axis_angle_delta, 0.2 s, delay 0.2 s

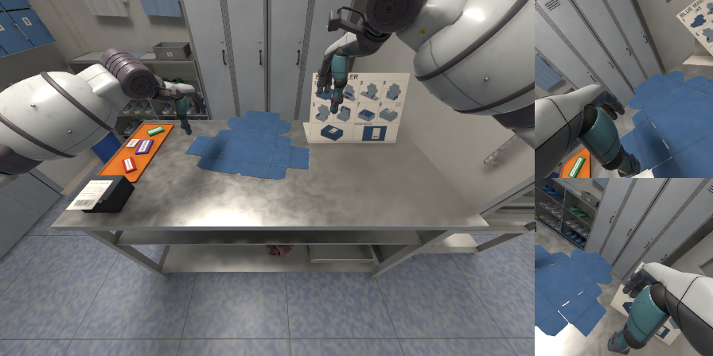R 753 -177 1108, 4 1 -100, 100 7 4, 92, tips 22 2 153, 30 114 155, 6 114 154. L 842 271 985, 18 -4 -98, -96 21 -18, 95, tips 22 0 153, 30 -117 155, 6 -115 155. Base. Head 0 48. Camera 232 0 1331, 67 0 -74, 0 -100 0

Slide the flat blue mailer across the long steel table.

right position: 8.0 3.2 -6.2; rotation: 0.15 -0.71 0.69 4.8; gripper: 7.7; thumb: 0.0 1.2 0.0; index: 0.0 -0.7 0.0; middle: 0.0 -0.6 0.0
left position: 7.1 -2.3 -3.0; rotation: -0.26 -0.71 -0.66 2.1; gripper: 8.8; thumb: 0.0 -0.5 0.0; index: 0.0 0.2 0.0; middle: 0.0 0.2 0.0
base: 0.0 0.0 0.0
head: 0.1 0.0
